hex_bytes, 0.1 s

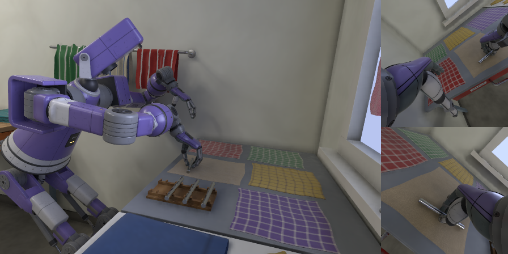R 24 361 963, 0 100 0, 99 0 -12, 11, tips 15 33 125, 21 59 126, 4 59 126, -13 59 122. L -33 204 1221, 0 100 0, -96 0 27, 96, tips 15 12 123, 21 -106 124, 4 -106 125, -13 -107 122. Base. Camera 1157, 1 21 98, 100 -6 0

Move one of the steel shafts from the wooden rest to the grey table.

800800800800800800FFF80A83B7EC8007DA7F48008008008007F2800800800800800800800000800800800800800800800800800800800800800800800
